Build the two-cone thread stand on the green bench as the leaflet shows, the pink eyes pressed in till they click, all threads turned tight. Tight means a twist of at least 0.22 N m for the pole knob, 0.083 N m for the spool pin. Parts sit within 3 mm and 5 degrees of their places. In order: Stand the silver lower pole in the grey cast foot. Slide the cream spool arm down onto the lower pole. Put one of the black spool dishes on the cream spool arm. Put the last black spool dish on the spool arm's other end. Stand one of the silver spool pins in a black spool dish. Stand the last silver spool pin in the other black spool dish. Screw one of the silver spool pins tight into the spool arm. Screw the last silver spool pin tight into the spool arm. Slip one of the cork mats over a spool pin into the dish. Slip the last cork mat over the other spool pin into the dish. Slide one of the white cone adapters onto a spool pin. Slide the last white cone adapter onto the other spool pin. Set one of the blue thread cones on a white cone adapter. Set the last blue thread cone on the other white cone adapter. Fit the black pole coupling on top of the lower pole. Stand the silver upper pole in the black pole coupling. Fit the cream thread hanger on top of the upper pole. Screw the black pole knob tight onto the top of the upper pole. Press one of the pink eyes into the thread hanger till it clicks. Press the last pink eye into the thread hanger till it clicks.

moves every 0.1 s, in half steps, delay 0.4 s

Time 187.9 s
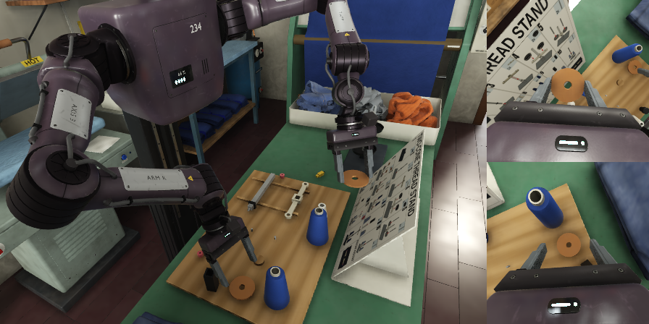C534 R484665371529591470429500430086e431559334 L561627408507591458401500484064e559532505

R498538501e495526508 L498500501
R498522501e493516505
Re494508502
hold
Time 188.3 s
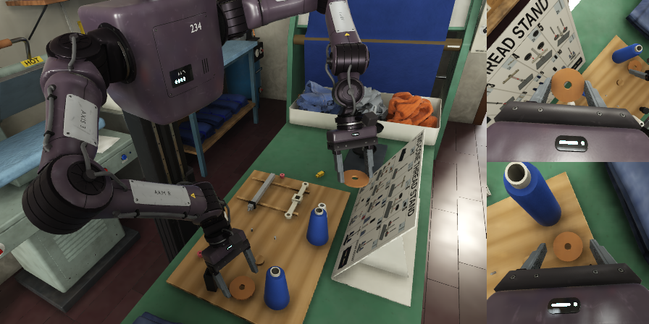C534 R484678371529590469429499430086e432565336 L561627408507591458401500484064e559532505

hold
R498500501500500500460
R498500501500500500460
R498498501500500500460
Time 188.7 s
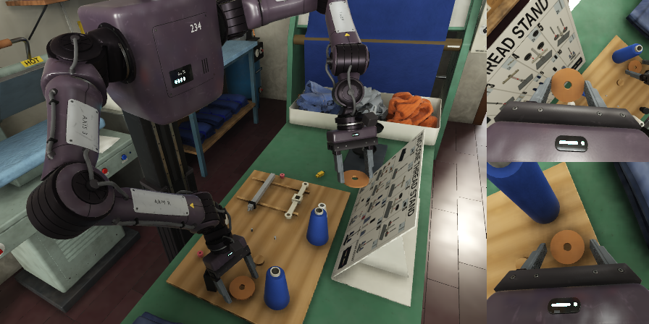C534 R484682371530590469429499430086e431569338 L561627408507591458401500484064e559532505

R498498501
hold
R498500501500500500460
R498500501500500500490
R498500501500500500490
R498498501499500498490 L501494502
R498492501 L518478504
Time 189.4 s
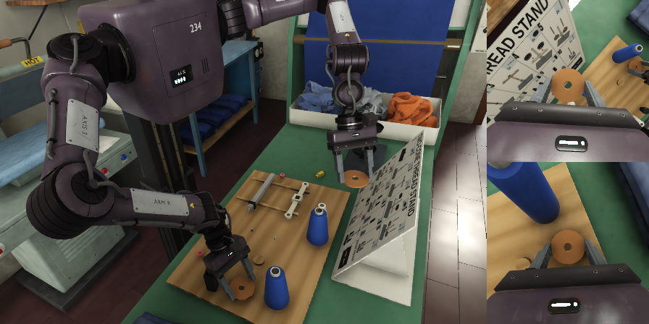C534 R484682371530590469429499430064e431569337 L561627408507591458401500484064e559532505

R501480502 L534462505
R507460514 L529466504
R517440530501500502500 L516480503
R530432547
R545430558e532540524
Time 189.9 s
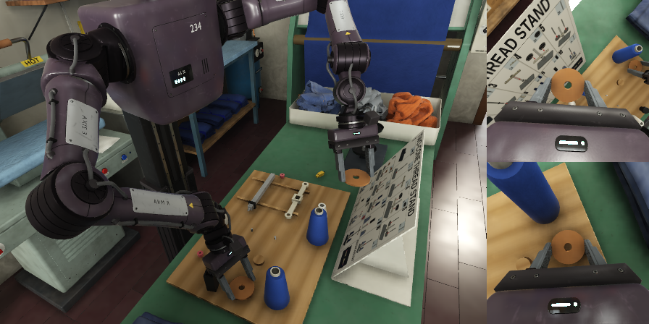C534 R484682371530590469429500430063e431569337 L563625408507591458401500484064e559531506

R553424557e554544536
R559418544e576522538
R564416530500502500500e600474527
R563416515e610420515 L498498501
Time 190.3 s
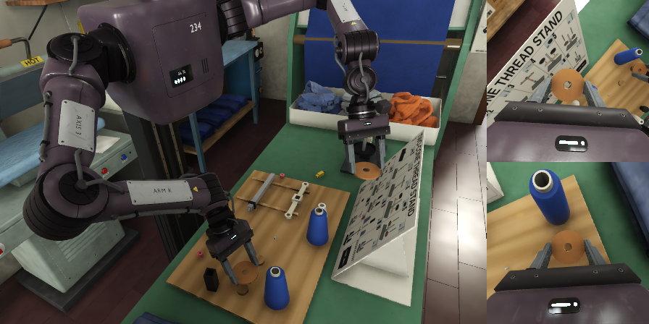C534 R488670377530591470429500430063e430570338 L567620408507591458401500484063e559530507

R551428500e588400506
R540442494e555414503
R523464494e529444502
R511480496e513468502
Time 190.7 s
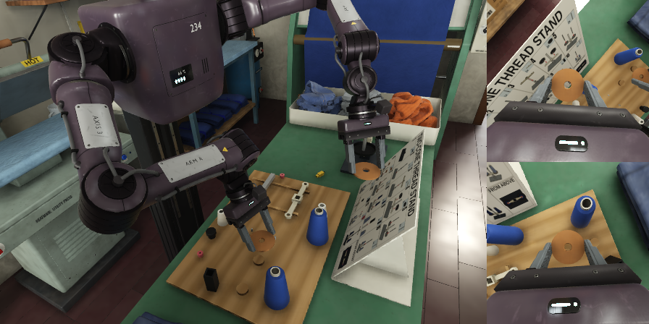C534 R501653387530590470429500430063e445573344 L567621408507591458401500484063e559530507

R501490497
hold
hold
hold
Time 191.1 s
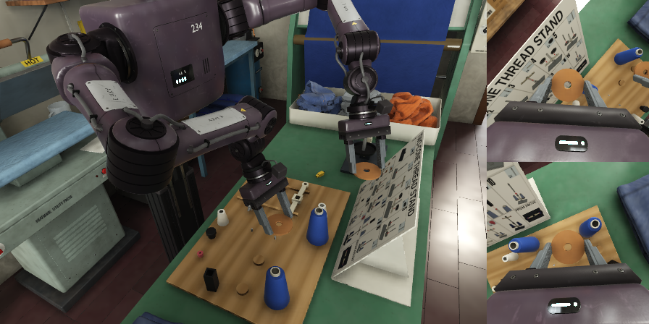C534 R511640386529591469428500430063e459555345 L568621409507591458401500484063e559530507

R498500501 B501502503
B502507512
B504514525
L502500506498500501500 B506522539
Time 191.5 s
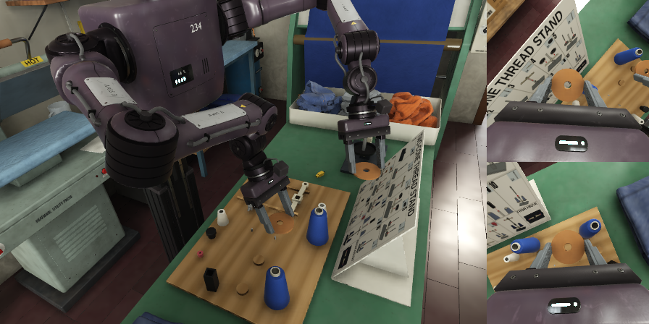C534 R512639386529591470428500430063e459554345 L567620408507591458401500484063e559530507

R503498509498500501500 B508529550
B509535559
R502498506 B509540567
B510542572
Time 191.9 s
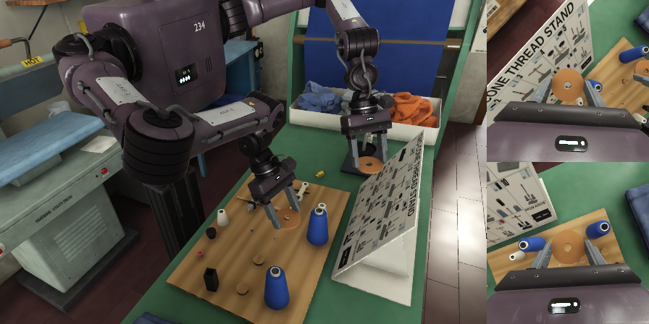C534 R518640391532591472432501426063e466554348 L572620417509591459402500479063e559530514

B510543574
B510543574
B509541571
B509537566
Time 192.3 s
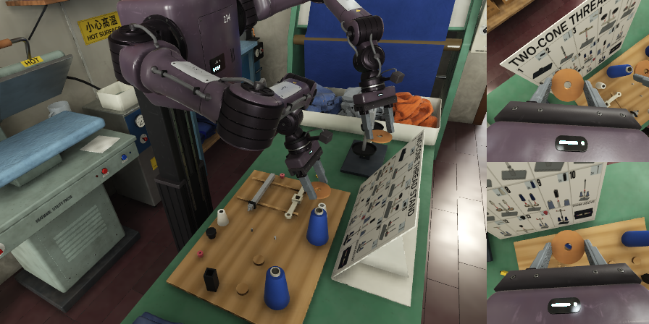C534 R543640419536591477447500415063e497554365 L592621455516591461408499461063e560530544

R495498498 B508533558
B507528548
B506522537
B504514525
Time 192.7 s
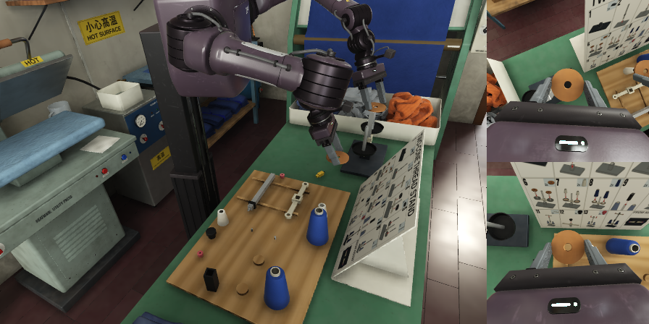C534 R564640456540590486467499405063e531554393 L603621502525590465419499441063e552530582

B502506511
hold
hold
hold
